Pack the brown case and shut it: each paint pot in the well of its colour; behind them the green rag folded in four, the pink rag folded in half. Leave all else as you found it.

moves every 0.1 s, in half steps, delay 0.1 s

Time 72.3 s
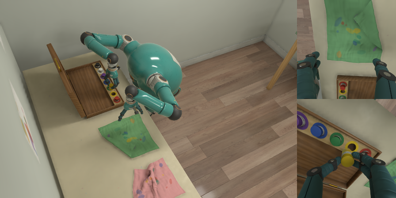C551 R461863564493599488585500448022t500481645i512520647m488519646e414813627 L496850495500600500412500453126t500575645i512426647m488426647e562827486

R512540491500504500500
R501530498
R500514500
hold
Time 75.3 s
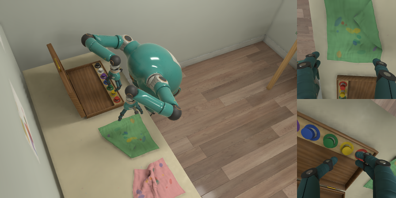C551 R464863563492599489584500445044t500469646i512530647m488530646e416813623 L496850495500600500412500453126t500575645i512426647m488426647e562827486

R500468500m500501500e508480506
R500484500
hold
R500500500
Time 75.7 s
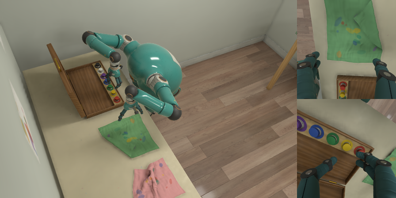C551 R464856563492599489584500445046t500468646i512531647m488531646e418808624 L496850495500600500412500453126t500575645i512426647m488426647e562827486

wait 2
B499502500
B499505500
B498508500
B498512500
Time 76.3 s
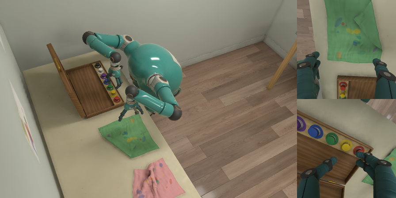C551 R465857562492599489584500445046t500468646i512531647m488531646e419808623 L497850494500600500412500453126t500575645i512426647m488426647e563827485

B497515500
B497518500
B496521500
B495524500
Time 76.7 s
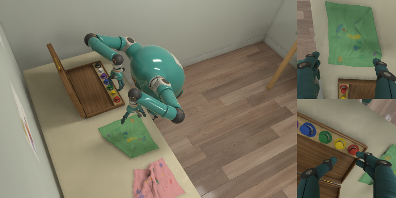C551 R470857556493599489584500445046t500468646i512531647m488531646e424808617 L502850487500600500412500453126t500575645i512426647m488426647e569827478

B495527500
B494529500
B494531500
B494533500
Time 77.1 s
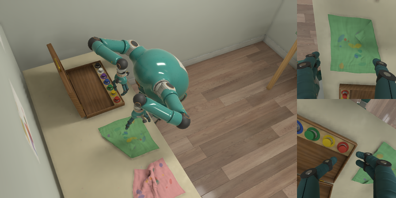C551 R477857547493599489584500445046t500468646i512531647m488531646e430808609 L509850479500600500412500453126t500575645i512426647m488426647e574827471

B493535500
B493536500
B493537500
B492538501
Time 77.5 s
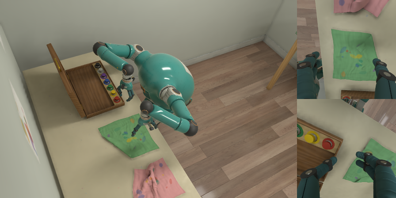C551 R487857535492599489584500445046t500468646i512531647m488531646e440808598 L520850467500600500412500453126t500575645i512426647m488426647e584827460

B492539501
B492539500
B493539500
B493538500
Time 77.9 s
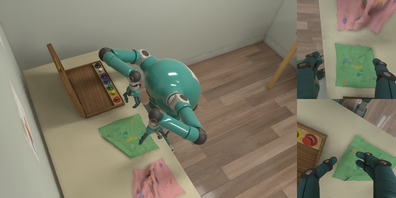C551 R499857521492599489584500445046t500468646i512531647m488531646e451808584 L531850453500600500412500453126t500575645i512426647m488426647e596827446

B493538500
R500500500 B493537500
B493536500
B493534500
